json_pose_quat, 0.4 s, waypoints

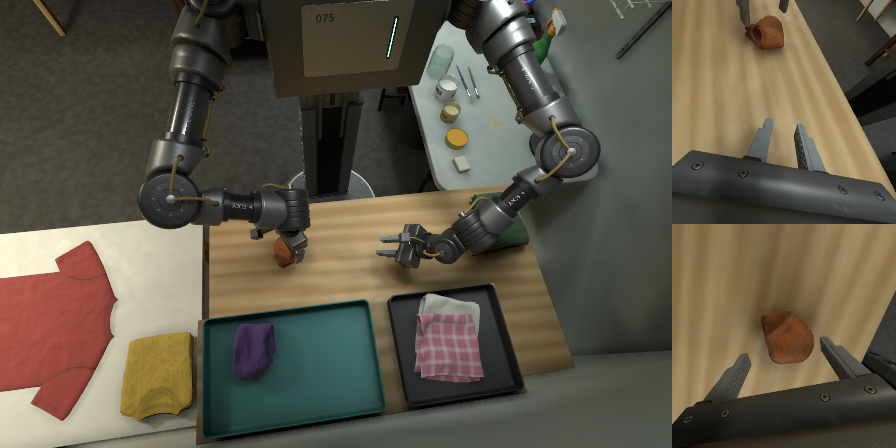R 392 -199 873, 4 -9 -100, -91 -42 0, 96. L 440 66 883, -33 -61 -72, -88 47 0, 30. Base. Camera 734 -165 1831, -37 11 -92, 16 99 5
{"right": {"position": [0.392, -0.199, 0.873], "rotation": [0.027, 0.841, -0.539, 0.042], "gripper": 0.096}, "left": {"position": [0.440, 0.066, 0.883], "rotation": [0.321, 0.478, -0.795, 0.191], "gripper": 0.030}, "base": [0.000, 0.000, 0.000]}

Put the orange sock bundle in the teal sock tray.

{"right": {"position": [0.383, -0.196, 0.820], "rotation": [0.028, 0.841, -0.538, 0.042], "gripper": 0.093}, "left": {"position": [0.440, 0.067, 0.883]}}
